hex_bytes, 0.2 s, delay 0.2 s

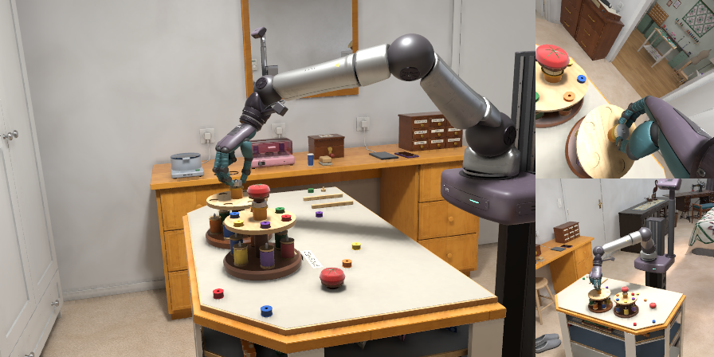R -90 267 1154, 1 100 0, -87 1 -49, 22, tips 14 29 124, 23 65 125, 6 67 124, -10 43 56, -22 42 51. Base. Camera 432, -1 23 97, 100 5 0

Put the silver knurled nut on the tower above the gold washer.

80E8047F37EA7FE960ED2800800800800800800800800800800800800800800800800800800
